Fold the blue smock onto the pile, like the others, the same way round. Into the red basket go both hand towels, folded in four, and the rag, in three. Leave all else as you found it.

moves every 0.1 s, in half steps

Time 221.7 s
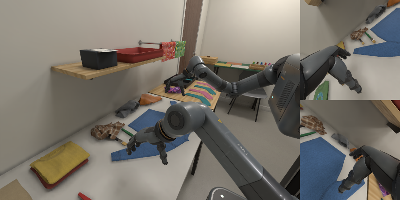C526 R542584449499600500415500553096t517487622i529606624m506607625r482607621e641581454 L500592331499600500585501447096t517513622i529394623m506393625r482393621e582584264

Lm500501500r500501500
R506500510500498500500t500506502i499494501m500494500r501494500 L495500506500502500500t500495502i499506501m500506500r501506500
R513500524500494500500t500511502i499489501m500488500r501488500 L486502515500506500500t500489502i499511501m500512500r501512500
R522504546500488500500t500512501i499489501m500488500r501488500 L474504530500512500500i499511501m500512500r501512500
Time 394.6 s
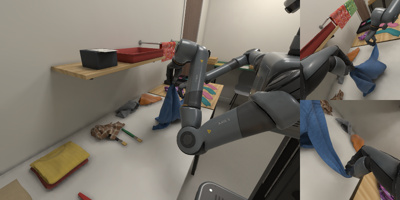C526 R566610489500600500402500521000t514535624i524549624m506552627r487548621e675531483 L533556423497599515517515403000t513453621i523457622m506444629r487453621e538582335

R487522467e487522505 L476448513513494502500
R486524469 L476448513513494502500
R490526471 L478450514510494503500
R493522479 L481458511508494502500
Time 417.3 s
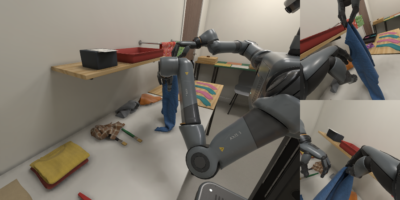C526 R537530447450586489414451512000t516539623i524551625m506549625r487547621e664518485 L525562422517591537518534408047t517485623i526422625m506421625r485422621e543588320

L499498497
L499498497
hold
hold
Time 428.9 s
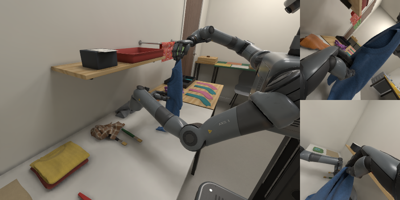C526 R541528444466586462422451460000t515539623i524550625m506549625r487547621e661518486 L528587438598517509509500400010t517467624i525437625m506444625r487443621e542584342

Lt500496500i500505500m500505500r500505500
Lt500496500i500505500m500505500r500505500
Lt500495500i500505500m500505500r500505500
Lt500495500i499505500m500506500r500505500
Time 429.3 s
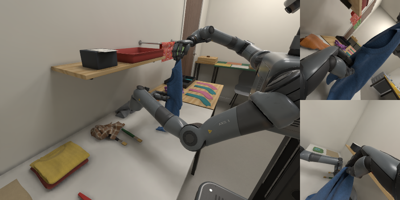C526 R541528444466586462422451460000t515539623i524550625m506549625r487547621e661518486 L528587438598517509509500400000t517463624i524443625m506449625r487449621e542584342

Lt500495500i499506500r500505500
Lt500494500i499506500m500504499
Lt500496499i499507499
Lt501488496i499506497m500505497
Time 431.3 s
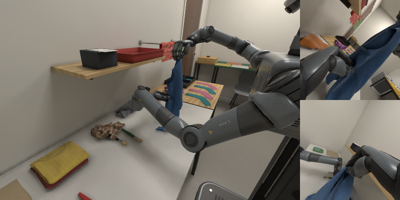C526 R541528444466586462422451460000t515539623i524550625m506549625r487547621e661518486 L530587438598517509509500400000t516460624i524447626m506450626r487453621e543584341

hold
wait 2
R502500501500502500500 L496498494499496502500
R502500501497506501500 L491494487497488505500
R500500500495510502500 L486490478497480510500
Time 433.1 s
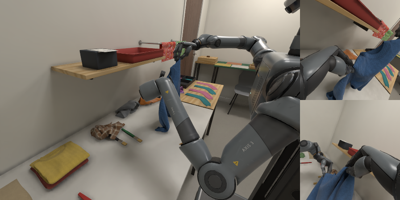C526 R541529446451579464417445493000t515539623i524550625m506549625r487547621e672511481 L516570418565550558568497426000t516460624i524446626m506450625r487453621e548591309

R502502505495514502500 L485456472489474513500
R502502505493514501500 L486456473489476513500t507457475
R502502505493512501500 L486456475488476512500
R501502507495514502500 L488456479488478514500
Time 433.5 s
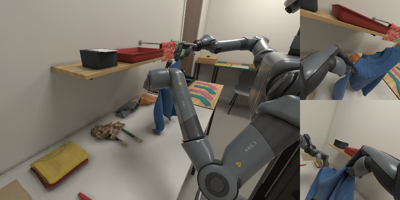C526 R541530448447577465417445504000t515539623i524550625m506549625r487547621e675511480 L512561413548560564581499441000t516460624i524446626m506451625r487453621e546588304

R499502506494514504500 L491458482489480517500
R500502504495512502500 L494460486491488522500
R501502503496512500500 L494462486494498526500
R500500504499512497500 L494462486495504529500
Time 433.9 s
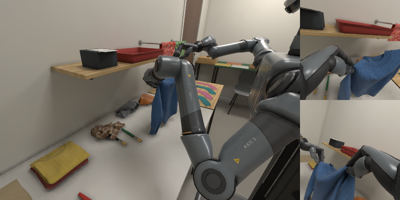C526 R541530449443576468418444514000t515539623i524550625m506549625r487547621e676512480 L510552409532571563584510446000t516460624i524446626m506451625r487453621e541583303

R499500506504512497500 L494464486494504530500
R498500508504512496500 L495462487494502530500
R498502508504512496500 L496464489495502529500
R499502511504514496500 L496464489495502529500
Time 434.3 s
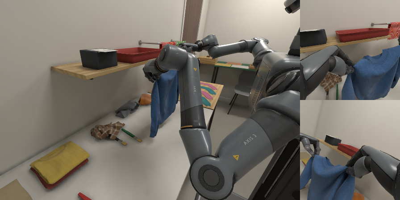C526 R541531451443579475418447519000t515539623i524550625m506549625r487547621e675513480 L508545406516579559579526444000t516460624i524446626m506451625r487453621e537578301

R499502511505514494500e495496502 L496464489494502530500
R499502511505512494500 L497464492494504530500
R497502510505512494500 L499464493494504530500
R496506512505512494500 L499466493495502529500
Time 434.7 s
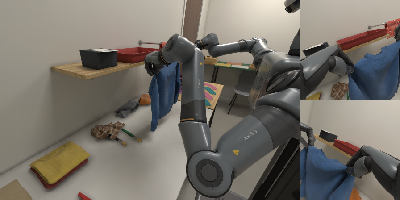C526 R540531453445582484417450525000t515539623i524550625m506549625r487547621e674513481 L507537404499583555570540441000t516459624i524446626m506451625r487453621e534573299

R498504513504512496500 L500468496495502529500
R499502511504510496500 L501474498496502522500
R499502506504508497500 L501480498497502516500
R498502504 L501488498
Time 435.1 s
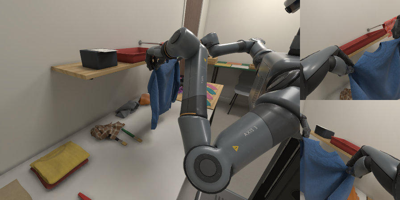C526 R540532456446584490418451529000t515539623i524550625m506549625r487547621e672514482 L507532404487584553562548438000t516459624i524447626m506450625r487453621e531569299

L500496500500500504500
hold
hold
hold
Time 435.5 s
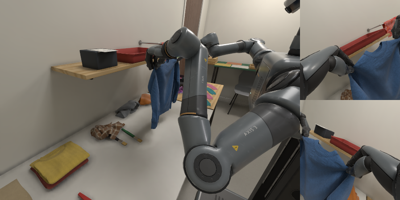C526 R540532456446584490418451529000t515539623i524550625m506549625r487547621e672514482 L507532404486584553562549439000t516459624i524447626m506450625r487453621e531569299

hold
hold
hold
hold
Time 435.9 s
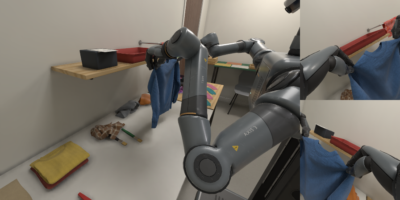C526 R540532456446584490418451529000t515539623i524550625m506549625r487547621e672514482 L507532404486584553562549439000t516459624i524447626m506450625r487453621e531569299

hold
hold
hold
hold
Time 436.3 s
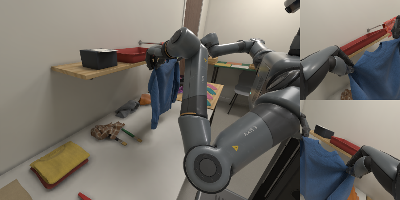C526 R540532456446584490418451529000t515539623i524550625m506549625r487547621e672514482 L507532404486584553562549439000t516459624i524447626m506450625r487453621e531569299

hold
hold
hold
hold
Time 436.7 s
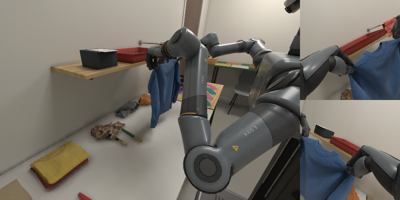C526 R540532456446584490418451529000t515539623i524550625m506549625r487547621e672514482 L507532404486584553562549439000t516459624i524447626m506450625r487453621e531569299

hold
hold
hold
hold
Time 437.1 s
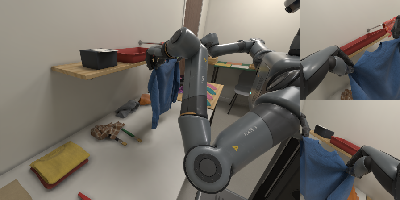C526 R540532456446584490418451529000t515539623i524550625m506549625r487547621e672514482 L507532404486584553562549439000t516459624i524447626m506450625r487453621e531569299

hold
hold
hold
hold
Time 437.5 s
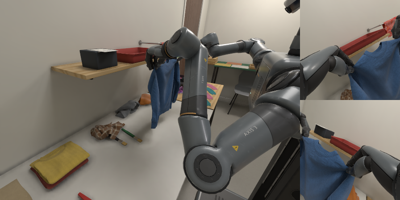C526 R540532456446584490418451529000t515539623i524550625m506549625r487547621e672514482 L507532404486584553562549439000t516459624i524447626m506450625r487453621e531569299

hold
hold
hold
hold
hold
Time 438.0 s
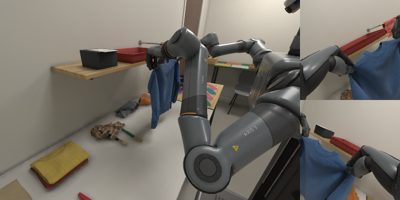C526 R540532456446584490418451529000t515539623i524550625m506549625r487547621e672514482 L507532404486584553562549439000t516459624i524447626m506450625r487453621e531569299

hold
hold
hold
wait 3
R497500505503500499500 L497502505499500502500
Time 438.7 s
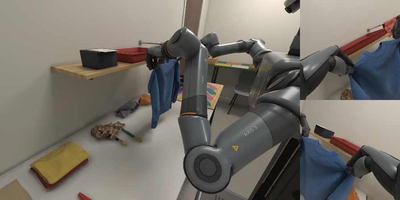C526 R540532456446584490418451529000t515539623i524550625m506549625r487547621e672514482 L507532404486584553562549439000t516459624i524447626m506450625r487453621e531569299

R496502513 L496504512496500503500
R491506522505500498500 L492506521496502504500
R489508528508500497500 L488506525496502507500
R489508528510498498500 L486508529496500507500
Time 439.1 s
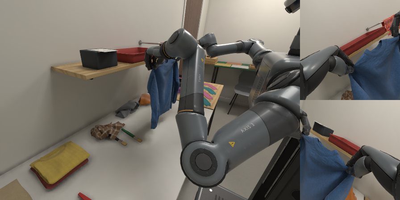C526 R538534460448585493417451527000t515539623i524550625m506549625r487547621e670515483 L505533408484585551560549437000t516459624i524447626m506450625r487453621e530567301

R488506530509498500500 L489508528494500508500
R489508530509500500500 L489508528494502508500
R489508530510500498500 L489506528496502507500
R489508528510500498500 L489506528496500507500
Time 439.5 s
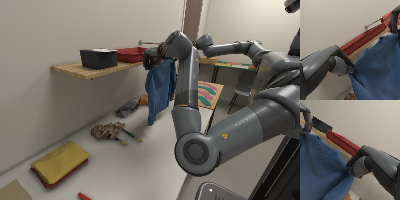C526 R535535467448586498417450523000t515539623i524550625m506549625r487547621e669517484 L502535414479586548557550434000t516459624i524447626m506450625r487453621e527565305

R488506530508500497500 L489508528494500508500
R489508530508500497500 L489508528494502508500
R490508529510498498500 L489508528496502507500
R490508529509498500500 L487508527496500507500
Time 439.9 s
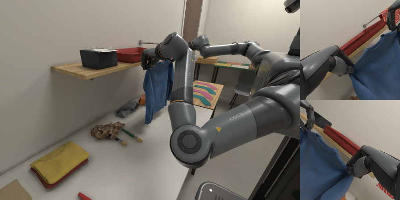C526 R533537473450586503416450519000t515539623i524550625m506549625r487547621e666518485 L499537420475586544553550432000t515459624i524447626m506450625r487453621e525564310

R489506528509500500500 L488508525495500506500
R490506524507500499500 L491506522495502506500
R492504516505500498500 L495504515497502505500
L496500507
